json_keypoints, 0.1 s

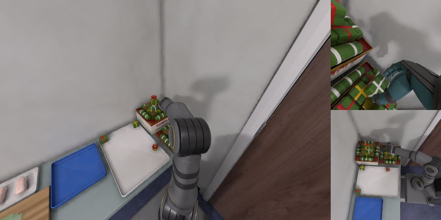R 385 -308 117, 0 0 -100, 2 -100 0, 53, tips 13 6 105, 18 72 105, 3 72 105. Base. Camera 7 102 620, 62 -51 -59, -64 -77 0
{"arm": {"points": [385.1, -308.1, 236.8, 384.7, -271.5, 116.7, 386.3, -345.0, 116.8], "thumb": [12.8, 6.0, 104.6], "index": [17.7, 71.8, 105.3], "middle": [2.9, 72.3, 105.3]}, "base": [0.0, 0.0, 0.000]}

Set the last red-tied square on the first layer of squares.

{"arm": {"points": [418.9, -266.3, 270.7, 412.5, -230.2, 150.6, 426.3, -302.8, 150.8], "thumb": [12.9, 6.0, 104.6], "index": [17.7, 71.7, 105.3], "middle": [3.0, 72.9, 105.3]}, "base": [0.1, 0.0, 0.000]}
